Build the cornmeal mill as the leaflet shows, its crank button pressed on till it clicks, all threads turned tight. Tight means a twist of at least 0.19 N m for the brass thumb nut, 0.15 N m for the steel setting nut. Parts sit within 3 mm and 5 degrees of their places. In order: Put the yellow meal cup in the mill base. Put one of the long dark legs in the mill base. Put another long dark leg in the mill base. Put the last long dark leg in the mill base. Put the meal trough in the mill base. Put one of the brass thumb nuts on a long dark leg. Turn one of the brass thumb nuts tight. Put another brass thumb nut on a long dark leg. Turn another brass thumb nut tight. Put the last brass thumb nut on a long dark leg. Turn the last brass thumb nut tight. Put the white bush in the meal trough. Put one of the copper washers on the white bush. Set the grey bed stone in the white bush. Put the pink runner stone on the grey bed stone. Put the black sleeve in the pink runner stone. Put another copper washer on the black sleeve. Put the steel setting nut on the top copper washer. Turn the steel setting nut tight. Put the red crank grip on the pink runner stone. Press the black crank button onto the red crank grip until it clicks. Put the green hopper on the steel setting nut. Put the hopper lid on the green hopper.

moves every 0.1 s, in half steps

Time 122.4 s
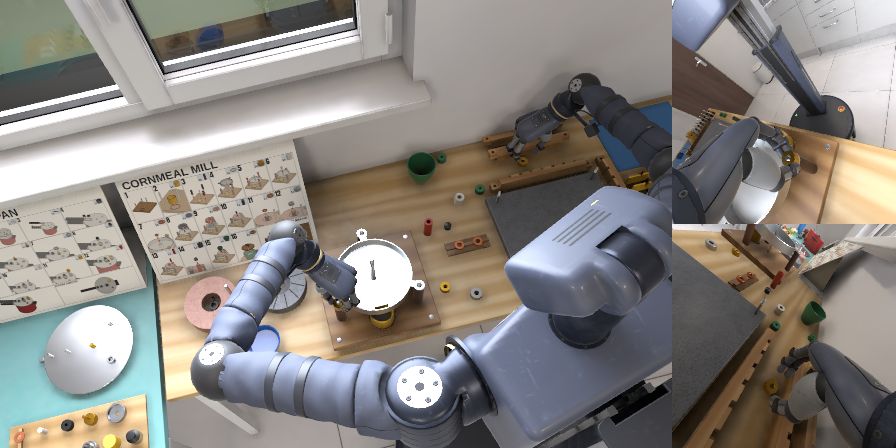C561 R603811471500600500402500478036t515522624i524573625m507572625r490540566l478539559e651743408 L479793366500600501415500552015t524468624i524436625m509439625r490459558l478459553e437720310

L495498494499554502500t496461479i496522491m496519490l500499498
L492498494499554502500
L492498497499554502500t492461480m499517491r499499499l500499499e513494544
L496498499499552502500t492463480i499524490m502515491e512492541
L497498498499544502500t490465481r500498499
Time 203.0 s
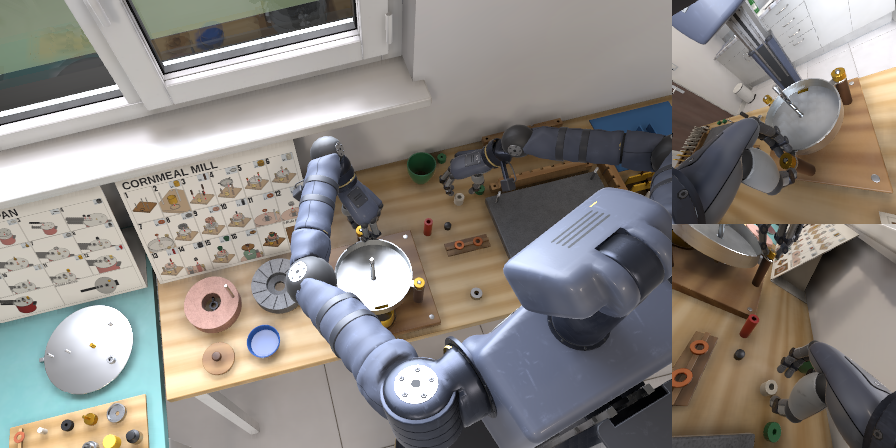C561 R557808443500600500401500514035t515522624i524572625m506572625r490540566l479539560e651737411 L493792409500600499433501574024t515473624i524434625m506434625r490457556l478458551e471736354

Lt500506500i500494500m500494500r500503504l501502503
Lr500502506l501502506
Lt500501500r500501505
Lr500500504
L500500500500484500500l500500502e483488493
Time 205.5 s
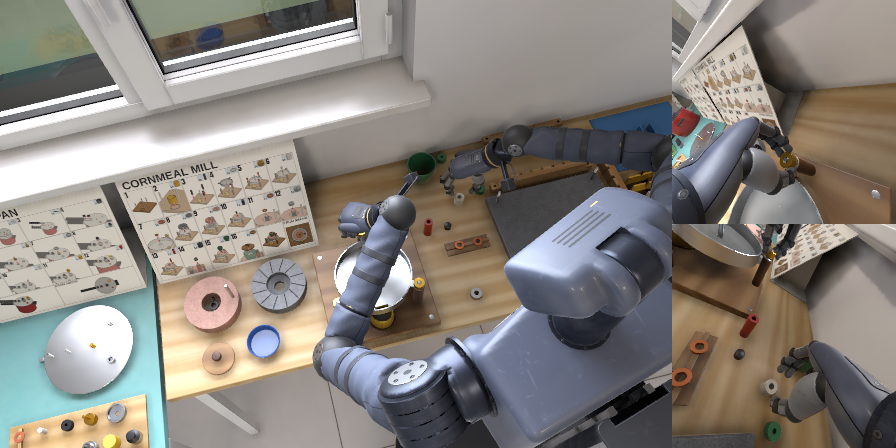C561 R557808443500600500401500514035t515522624i524572625m506572625r490540566l479539560e651737411 L494792409501600501588500452020t515471624i524436626m507435625r490460566l479461560e480770327

Lt502484495i499507497m499507497r500500498l500500498
Lt504470487i497514494m499514493r500500497
L498500499500504500500t505462481i497520492m499519491r500500497l501500497
L498498499500518500500t504464482m499517492r500500497
L498498499500540500500t504464482i497521492m500518492r500500497l501500498
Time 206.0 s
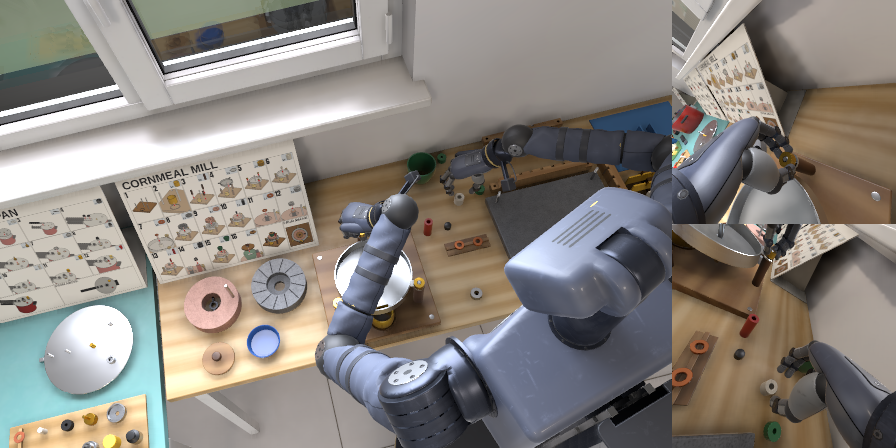C561 R558808443500600500401500514035t515522624i524572625m506572625r490540566l479539560e651737411 L494792409500600500585500447015t516467623i524438624m504436624r490460562l479461556e481771328

L497498498500564500500r500500497l500500498e442486460
L497500498500586500500i496519493r500500497l500500498
L496500499498598499500
L498500499498602499500i495518493r500499497l500499498
L498500499500602500500t504465483i496518493l500499498
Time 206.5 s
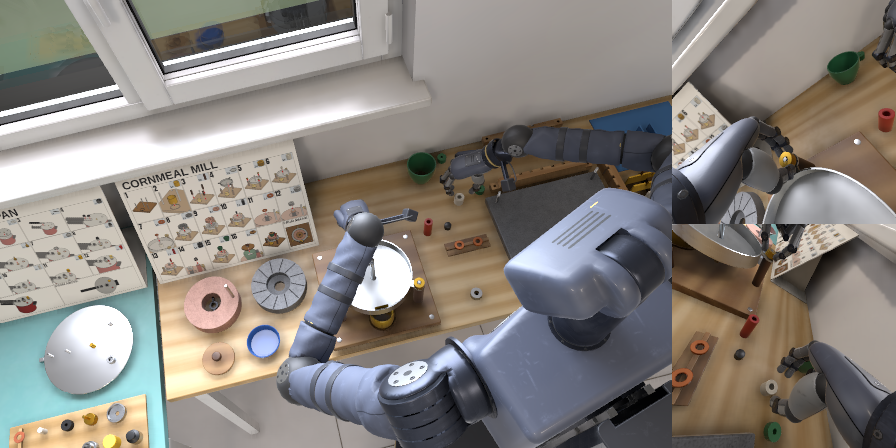C561 R557808443500600500401500514035t515522624i524572625m506572625r490540566l479539560e651737411 L494792409500600499517500402016t516467623i524438625m507436624r490459558l479460553e463764316

L498500499501602498500t503466484i496517493m499517492l500499498
L496500499501600498500
L497500500501598498500t503468485i497516494m499516493r500499499l500499499
L497500500500598500500
L497500500500598500500r500499499
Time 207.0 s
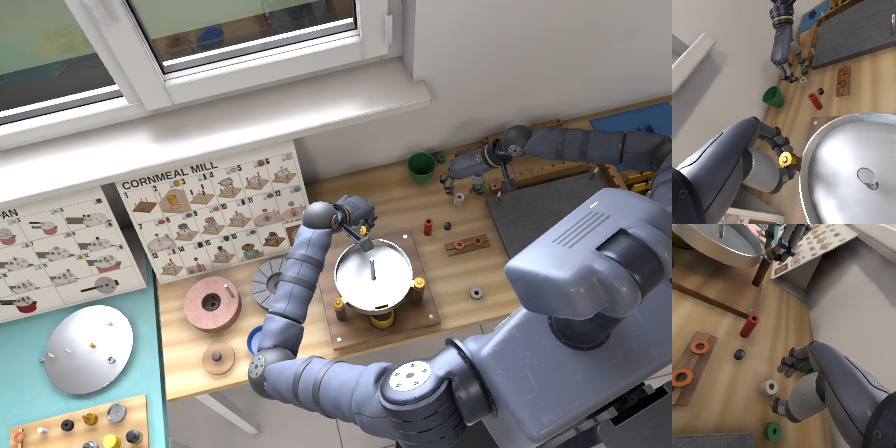C561 R557808443500600500401500514035t515522624i524572625m506572625r490540566l479539560e651737411 L493792409499600500432499427016t516468623i525438625m507436624r490458556l478459551e452752317

L497500500500600497500t502468485r499499499
L499500502500602497500
L499500502500602500500
L500500503500602500500t502469486i496515494r500499500
L500500503498602499500
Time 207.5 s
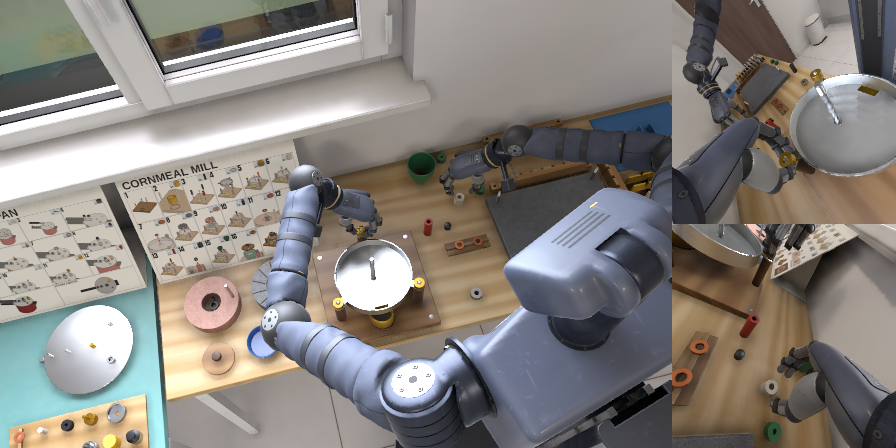C561 R557808443500600500401500514035t515522624i524572625m506572625r490540566l479539560e651737412 L493792409500600500401500513016t516468623i524438625m507436624r490457556l478458551e459745336

L502500501500602500500
L502500501500594500500
L503500502498578499500e542460561
L502498501500556500500t501481493i499509497m499509496
L502498501500528500500t500498500i500501500m500501500
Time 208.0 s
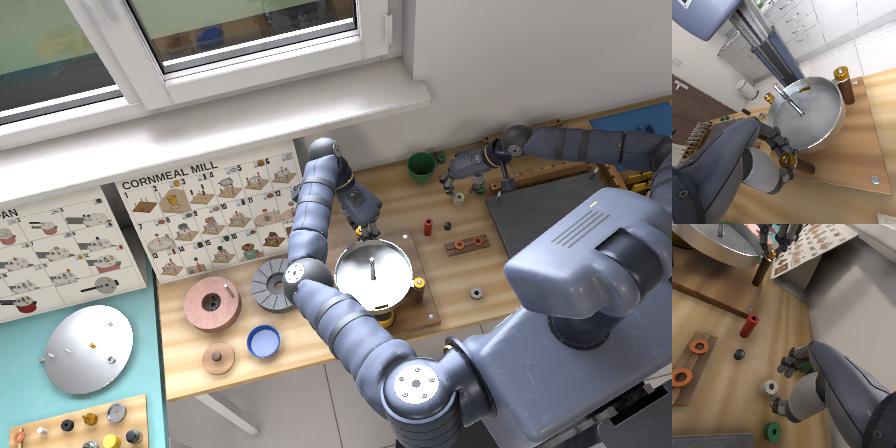C561 R557808443500600500401500514035t515522624i524572625m506572625r490540566l479539560e651737412 L493792409500600500432500573017t516468624i524438625m506436625r490457556l478458551e470736353

Lt500501500i500499500m500499500
Lt500502500i499498500m501497500
Lt500503500i499497500m500496500
Lt499508500i500493500m500493500r500501502l500501501
Li500492500m500496500r500503503
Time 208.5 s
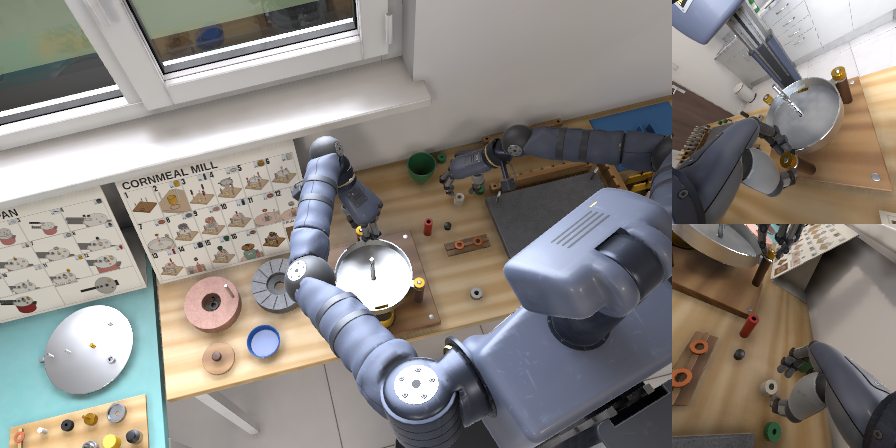C561 R557808443500600500401500514035t515522624i524572625m506572625r490540566l479539560e651737412 L493792410501600500433500574030t515475624i523431625m507429625r490458557l478459552e471736354

Li500496500m500498500r500503504l501502505
Lt500501500i500499500r500501506l501501504
hold
Lr500501503l500500502
Lr500500502
Lr500500502l500500502
hold
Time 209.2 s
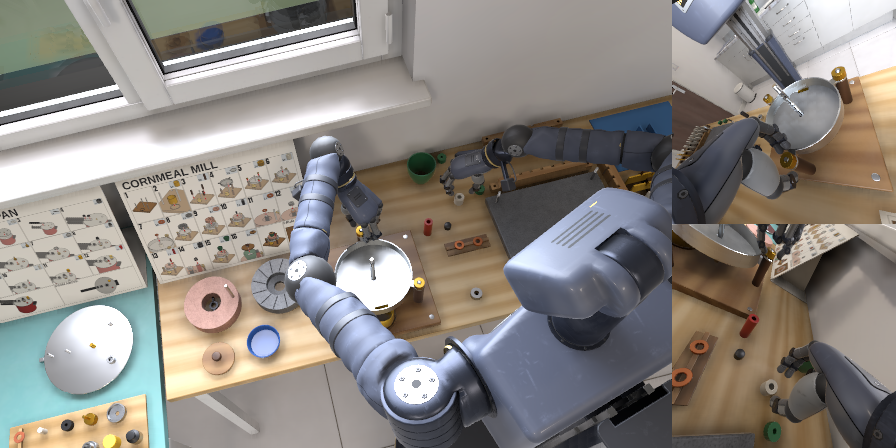C561 R557808443500600500401500514035t515522624i524572625m506572625r490540566l479539560e651737411 L493792410501600500433500574034t515478624i523428625m507428625r490460565l478461558e471736354

Lr500500501l501500502
L501500498500488500500e490496493
L501500498500464500500
L498500499500438500500
L498502499500416500500
